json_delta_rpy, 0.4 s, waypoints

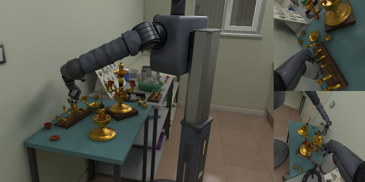R 373 -177 412, 0 0 -100, 28 96 0, 25, tips 15 19 124, 15 74 125, 6 44 74, -10 40 66, -21 40 59. L 565 273 112, -2 31 -95, -33 90 30, 1, tips 15 -35 124, 16 -57 125, 7 -45 63, -10 -42 56, -22 -42 51. Base. Camera -552 1018 656, 60 -73 -33, -76 -65 3

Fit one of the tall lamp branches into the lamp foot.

{"right": {"position": {"x": -0.3, "y": 0.1, "z": 0.2}, "grip": 0.25, "thumb": {"thumb_x": -0.1, "thumb_y": -0.1, "thumb_z": 0.0}, "index": {"index_x": -0.1, "index_y": -0.1, "index_z": 0.0}, "middle": {"middle_x": 0.0, "middle_y": -0.3, "middle_z": -0.6}, "ring": {"ring_x": -0.1, "ring_y": 0.0, "ring_z": -0.3}, "little": {"little_x": 0.3, "little_y": 0.0, "little_z": 0.2}}, "left": {"position": {"x": -44.8, "y": 8.1, "z": 26.3}, "rotation": {"roll": 0.6, "pitch": -0.9, "yaw": 16.2}, "grip": 0.00, "thumb": {"thumb_x": 1.2, "thumb_y": -12.6, "thumb_z": -4.7}, "index": {"index_x": 2.0, "index_y": 11.6, "index_z": -4.4}, "middle": {"middle_x": 0.0, "middle_y": -0.4, "middle_z": -0.3}, "ring": {"ring_x": -0.4, "ring_y": 0.2, "ring_z": 0.4}, "little": {"little_x": 0.4, "little_y": 0.2, "little_z": -0.1}}}
